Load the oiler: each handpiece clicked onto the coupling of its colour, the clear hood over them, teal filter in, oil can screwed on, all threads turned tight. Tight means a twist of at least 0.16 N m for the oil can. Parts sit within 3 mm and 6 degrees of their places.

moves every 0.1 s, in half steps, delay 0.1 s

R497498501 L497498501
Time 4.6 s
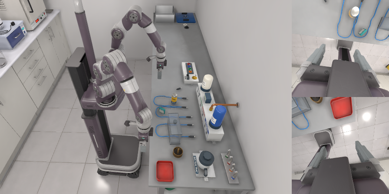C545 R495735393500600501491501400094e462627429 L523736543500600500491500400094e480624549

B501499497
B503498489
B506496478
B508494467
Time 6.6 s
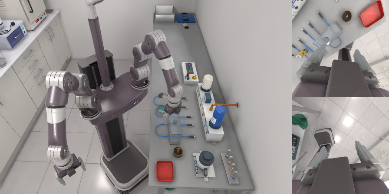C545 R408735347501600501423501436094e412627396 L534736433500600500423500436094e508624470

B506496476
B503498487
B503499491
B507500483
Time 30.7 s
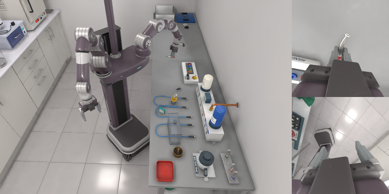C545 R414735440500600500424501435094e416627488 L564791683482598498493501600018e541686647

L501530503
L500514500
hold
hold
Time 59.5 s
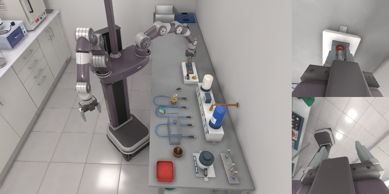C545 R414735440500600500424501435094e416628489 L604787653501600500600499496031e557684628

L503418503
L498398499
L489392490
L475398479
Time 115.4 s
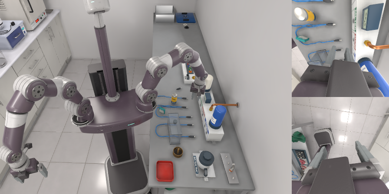C545 R363735345500600500403500474094e386628388 L585757489502600505591500459031e546643467

L495510368503538499500
L501510368503540497500
L510510368503542497500
L514510368501542496500
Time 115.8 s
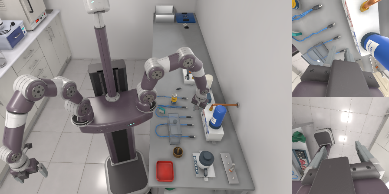C545 R363735345500600500403500474094e386628388 L585759465505600507579500438031e546642455

L524510369502542494500
L530510371502542494500
L538510371501542496500
L546510374499540496500
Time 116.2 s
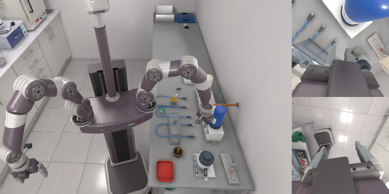C545 R363735345500600500403501474094e386628388 L590761438510599508557501418031e548645439

L553510376500540494500
L561510379500538494500
L570510384499536496500
L577510388497534495500
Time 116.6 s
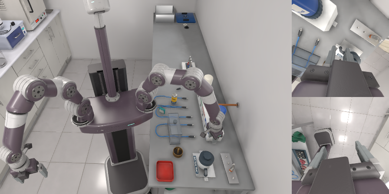C545 R363735344501600500403501474094e386628388 L601763412516599506532501405031e552652425

L582512397497532495500
L582512405498528493500
L574514421497524495500
L562514438499518496500
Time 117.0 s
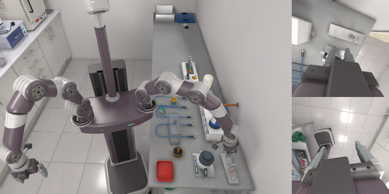C545 R363735344501600500403501474094e386628388 L619766388519598502508501400031e560669413

L545514460499512497500
L529512476499508497500
L514506490
L505502497
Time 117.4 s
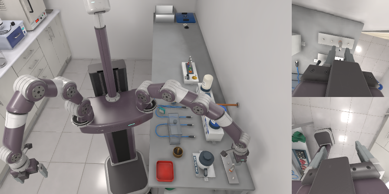C545 R364735344501600500403501474094e386628388 L627769381520598501500501400031e563678411

L500498500499500497500
L499498502
hold
hold
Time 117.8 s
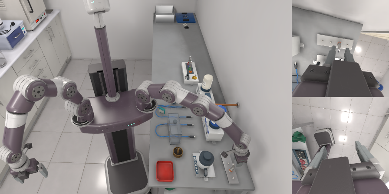C545 R363735345501600500403501474094e386628388 L628770380521598500499500400031e563679410

hold
L499498504
L498496506
hold
hold
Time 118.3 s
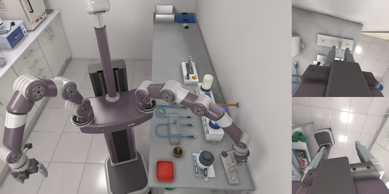C545 R363735344501600500403501474094e386628388 L628770381521598500499500400031e563678411

hold
L499520502
L499544502
L499568502
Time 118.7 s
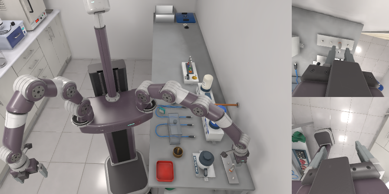C545 R363735345501600500403501474094e386628388 L627773381521598500499500400031e564680411

L499580502
L499580502
L499568502
L497548501
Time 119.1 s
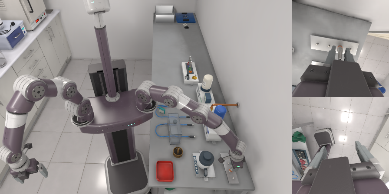C545 R364735344501600500403501474094e386628388 L628790381521598500499501400031e565697410

L497532501
L497514501
hold
hold
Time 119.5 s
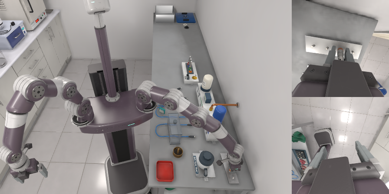C545 R363735345501600500403501474094e386628388 L628795381521598500499500400031e565701410

L499498502500500500469
hold
hold
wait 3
L497480501
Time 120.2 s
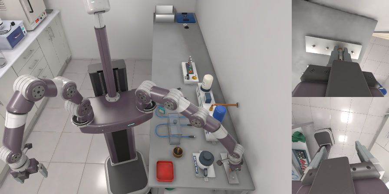C545 R363735345501600500403501474094e386628388 L628795381521598500499500400019e565701410

L497456501
L500426500
L497408501
L495396503
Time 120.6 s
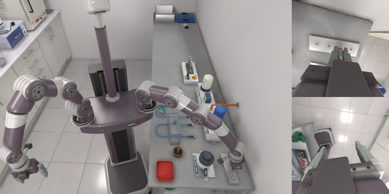C545 R364735344500600500403500474094e386628388 L628787381521598500499500400019e565693410

L489392507
L474398517
L454408525
L433424537
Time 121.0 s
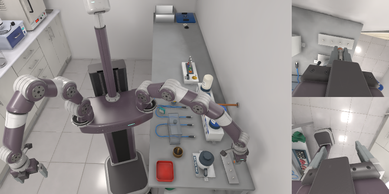C545 R364735344500600500403500474094e386628388 L626766382522598500499500400019e562673412

L420440543
L412456549
L408468550
L407478552
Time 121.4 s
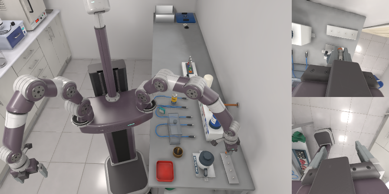C545 R363735345500600500403501474094e386628388 L608753391522598500499500400019e549649418

L410486550
L420492543499500502500
L436496536
L453498529
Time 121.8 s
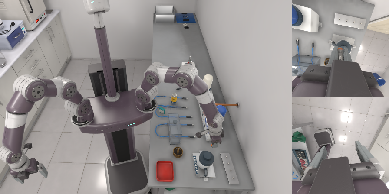C545 R363735344501600500403501474094e386628388 L591750400522598499499499400019e539640423

L468498519
L482498511
L494498504
hold
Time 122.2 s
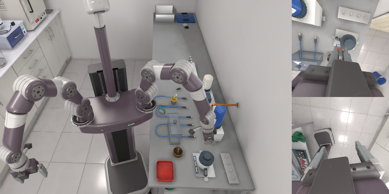C545 R363735345501600500403501474094e386628388 L585750403521598499499500400019e537638425

hold
hold
hold
B498501500
B491503502
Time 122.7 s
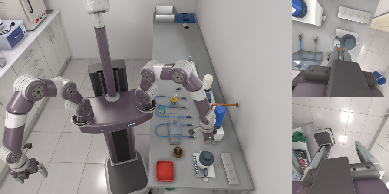C545 R363735344501600500403501474094e386628388 L585750403521598500499500400019e537639425

B480506504
L499498508 B469510507
B460513509
B452516511
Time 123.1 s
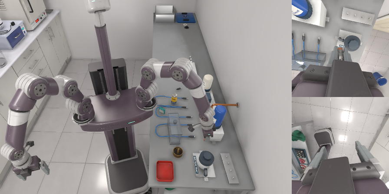C545 R365736350501600501404501473094e387627395 L586750411521598500500500400019e537638434

B445518512
B440520513
B436521514
B433522514
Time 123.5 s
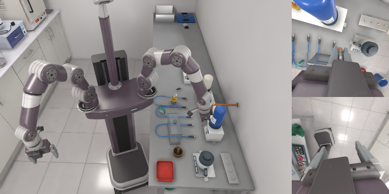C545 R369735372501600500405501470094e390628416 L588750440521598501504500400019e539638460

B433521515
B435521514
B438520514
B443519512
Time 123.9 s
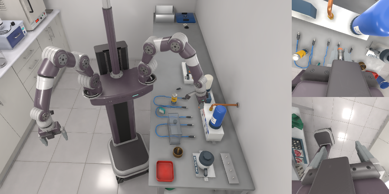C545 R374735398501600500406501466094e393628443 L590750476521598501508500400019e540638493

B450516511
B458514509
B467511508
B477508505
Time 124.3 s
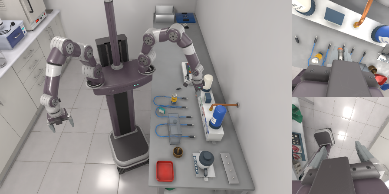C545 R377735419500600500407500463094e394628463 L590750503521598502511499401019e540639518

B488504503
hold
hold
hold
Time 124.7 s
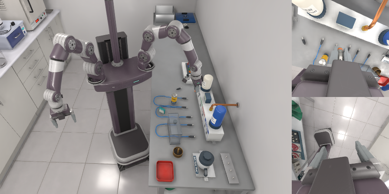C545 R378735425501600500408500462094e395628470 L590750511521598502512499401019e540639526

hold
hold
hold
hold
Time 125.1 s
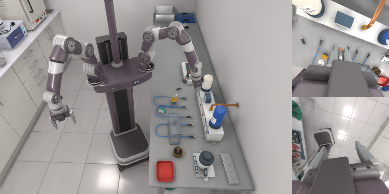C545 R378735424501600500408501462094e395628469 L590750510521598502512500401019e539638526

hold
hold
L501500523500494500500
L506500552500488500500
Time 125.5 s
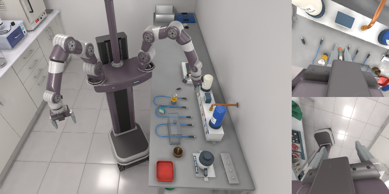C545 R378735424501600500408501462094e395628469 L590750510521598502513500401019e540638526

L510502585500478500500
L514502612500470500500
L515504627500462500500
L517504634502456501500
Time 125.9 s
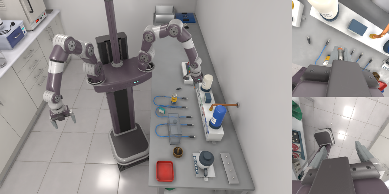C545 R378735424501600500408501462094e395628469 L592751526520598505526499404019e541638533

L516504636502450501500
L518502638503446499500
L516504638503444499500
L516504638502444501500
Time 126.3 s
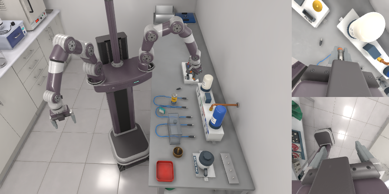C545 R378735424501600500408501462094e395628469 L596752557517598511561499421019e545641549

L516504638502444501500
L516504638504444501500
L516506636504446499500
L516508636503448499500
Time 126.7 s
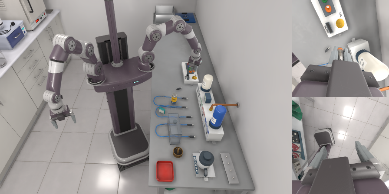C545 R378735424501600500408501462094e395628469 L598754582511598516585499447019e548645559

L515516635503450499500
L514526631502454501500
L513546614502460501500
L512566592503466499500
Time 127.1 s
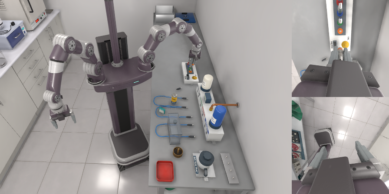C545 R378735424501600500408501462094e395628469 L601759613503598519599500483019e554659577

L507576555503480499500
L502576520503492499500
L500558500
L499540497
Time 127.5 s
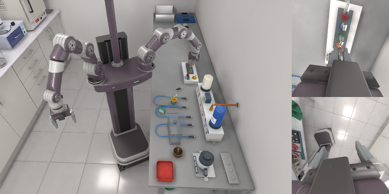C545 R378735424501600500408501462094e395628469 L603774622500598520600501496019e558673583

L499518497
hold
hold
hold
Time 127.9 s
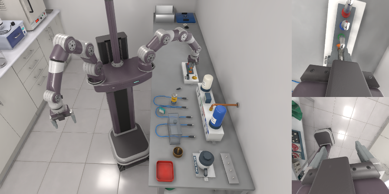C545 R378735424500600500408501462094e395628469 L603778622501598520600500496019e558675583

hold
L499498497
L497498495
hold
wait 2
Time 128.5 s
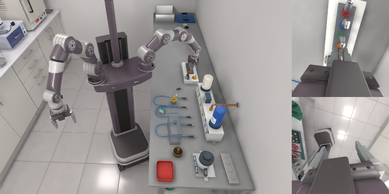C545 R378735424500600500408501462094e395628469 L603778622501598520600500496019e559675583

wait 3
L499498502
L499502504
L497506503
L497508501
L498508499
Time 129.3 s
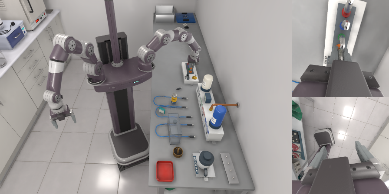C545 R378735424501600500408501462094e395628469 L602779622501598520600500496019e559676583

L498508499
L498508499
L498510499
L500514500
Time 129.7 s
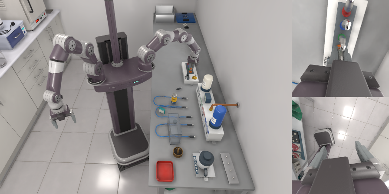C545 R378735424501600500408501462094e395628469 L602781622501598520600500496019e559678583

L500512500
L500508500
L498508499
L499508502
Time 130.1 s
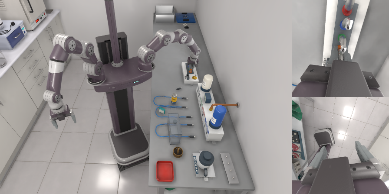C545 R378735424500600500408501462094e395628469 L603784622501598520600500496019e559680583

L499510502
L499510502
L500498500
hold
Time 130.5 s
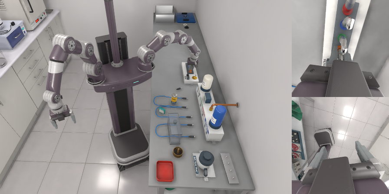C545 R378736424501600500408501462094e395628469 L602785622501598521600500496019e559681584

hold
hold
hold
hold
